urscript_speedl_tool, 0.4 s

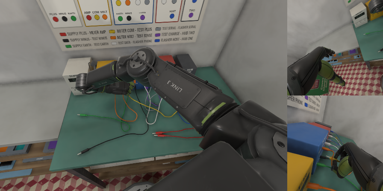R -72 506 472, 35 86 36, 93 -36 -4, 0, tips 17 36 107, 19 55 109, 6 45 62, -10 43 56, -22 42 51. L -435 318 34, 1 100 0, 49 0 -87, 96, tips 15 12 123, 21 -106 124, 4 -106 125, -13 -107 122, -28 -104 102. Base. Head -29 49. Camera 576, 0 76 65, 100 0 0

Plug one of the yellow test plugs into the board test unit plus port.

speedl(in_tool([0.005, 0.001, 0.000, 0.02, 0.02, -0.05]), a=5) # right
rq_move(255) # right
set_thumb([0.000, 0.000, 0.000]) # right
set_index([0.000, 0.000, 0.000]) # right
set_middle([0.000, 0.000, 0.000]) # right
set_ring([0.000, 0.000, 0.000]) # right
set_little([0.000, 0.000, 0.000]) # right
speedl(in_tool([0.000, 0.000, 0.000, 0.00, 0.00, 0.00]), a=5) # left
rq_move(0) # left
set_thumb([0.000, 0.000, 0.000]) # left
set_index([0.000, 0.000, 0.000]) # left
set_middle([0.000, 0.000, 0.000]) # left
set_ring([0.000, 0.000, 0.000]) # left
set_little([0.000, 0.000, 0.000]) # left
set_base([0.000, 0.000, 0.000])
set_head([0.00, 0.00])
